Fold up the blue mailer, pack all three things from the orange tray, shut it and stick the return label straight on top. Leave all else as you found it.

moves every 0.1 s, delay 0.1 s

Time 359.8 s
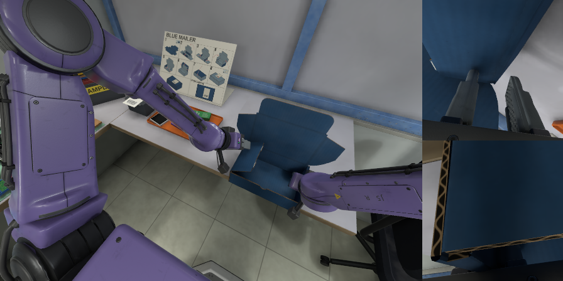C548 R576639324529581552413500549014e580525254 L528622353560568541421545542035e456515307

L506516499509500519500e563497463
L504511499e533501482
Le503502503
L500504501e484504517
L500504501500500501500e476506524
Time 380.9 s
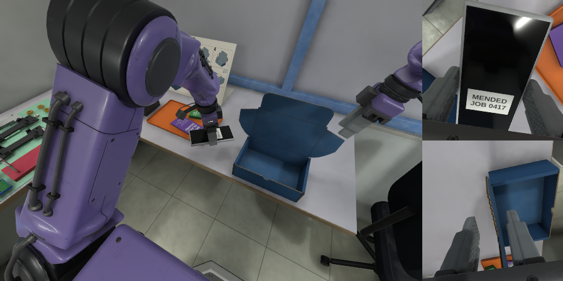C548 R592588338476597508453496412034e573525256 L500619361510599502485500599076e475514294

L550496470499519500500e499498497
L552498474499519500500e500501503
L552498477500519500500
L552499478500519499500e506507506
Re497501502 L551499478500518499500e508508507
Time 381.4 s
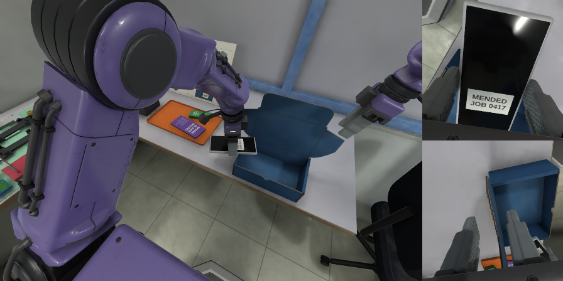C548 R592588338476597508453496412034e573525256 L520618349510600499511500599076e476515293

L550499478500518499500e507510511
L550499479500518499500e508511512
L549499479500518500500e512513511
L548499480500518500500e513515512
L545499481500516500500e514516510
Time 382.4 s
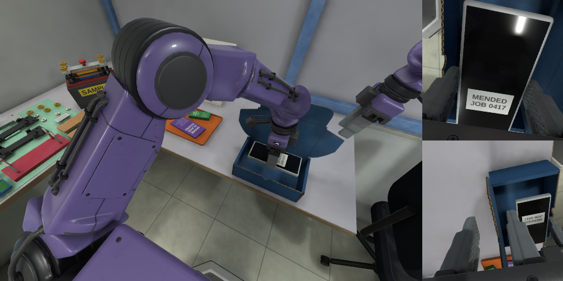C548 R592588338476597508453496412034e572525257 L550618336509599495547500588076e483523299

hold
hold
hold
L499498499
hold
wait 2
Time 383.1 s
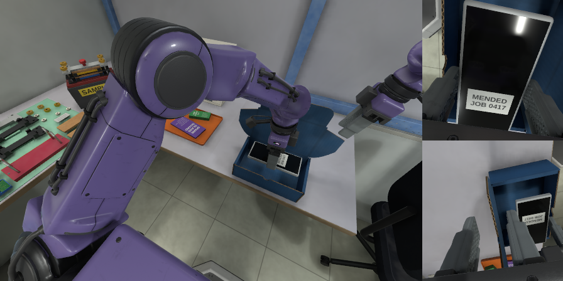C548 R592588338476597508453496412034e572525257 L550617336509599495547500588076e483522299

hold
L500519501
L501538502e509518515
L501556503e512527522
L501559503
L500547502
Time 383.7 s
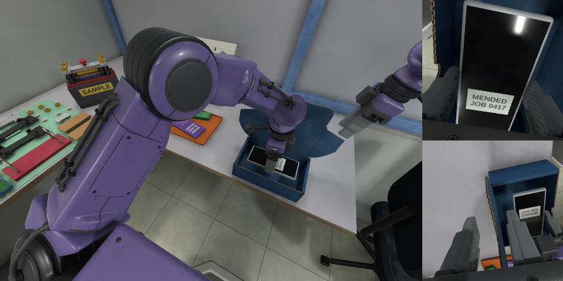C548 R592588338476597509452496412034e572525257 L550631337509599495547500588076e486529304

L500532500
L500517499
L500509499500500500513
hold
L499502500
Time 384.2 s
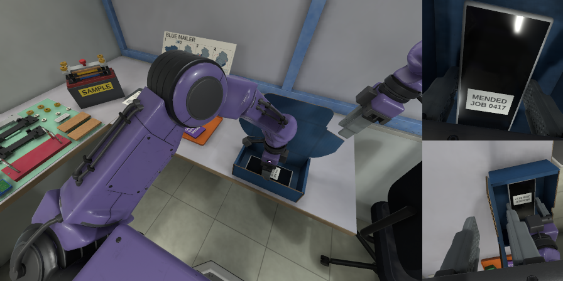C548 R592588338476597509453496412034e572525257 L550640337509599495547500588089e488534307

hold
L499497499
L499478498
L498457497
L493440498
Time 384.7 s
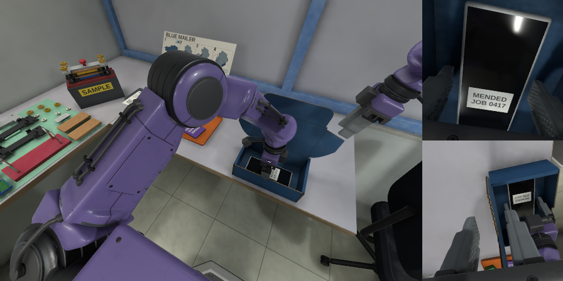C548 R592588338476597508453496412034e572525257 L550638337509599495547500588089e486531305

L486438500
L470452508500501501500
L456471517500502501500
L444487524501503502500
L440495527501503502500
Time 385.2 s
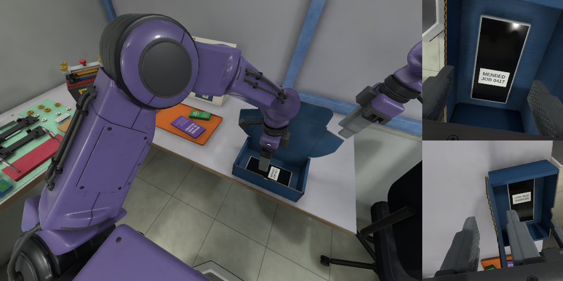C548 R592588338476597509453496412034e572525257 L540618340509600496548500588089e474520304

L439498527501503502500
L440498526501503502500
L441499527
L443501528501503502500
L448505533e475502511
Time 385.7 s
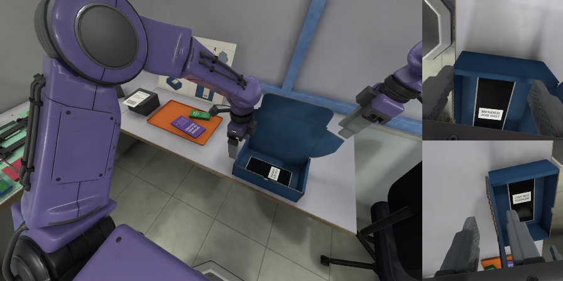C548 R592588338476597509453496412034e572525257 L517617350507600497551499586089e459516307

L452510537501503502500
L457514540501503502500
L460516542501503502497
L462516542501503502500
L462516542501503502500
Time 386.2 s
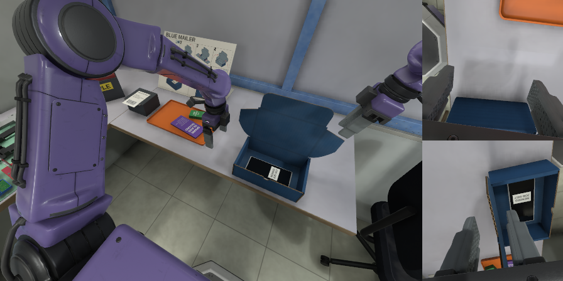C548 R592588338476597509453496412034e572525257 L498622367504600497555500583086e452520314

L463516541
L464515540502502502500
L464515539502502502500
L465515539502503502500
L466515538
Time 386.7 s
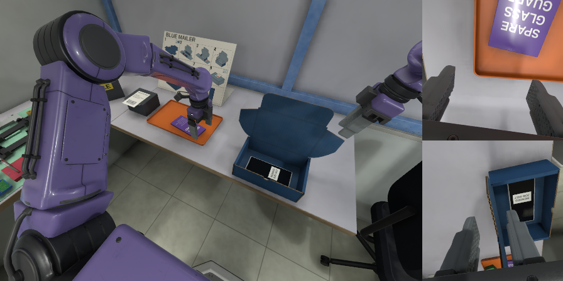C548 R592588338476597509453496412034e572525257 L484628383502600499558500581086e447529322

L466514538501503502497
L467514537501502501497
L469513534501502501497
L477510525501502501497
L487505514501501501500
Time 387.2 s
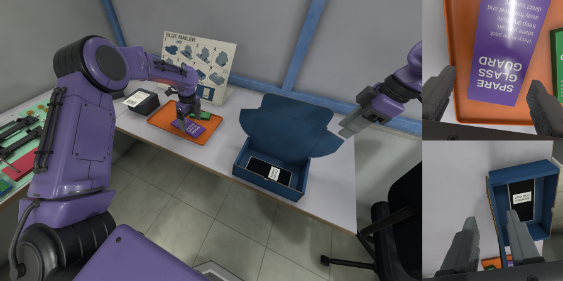C548 R592588338476597509453496412034e572525257 L472633396501600499560500580086e443539329

hold
hold
hold
hold
hold
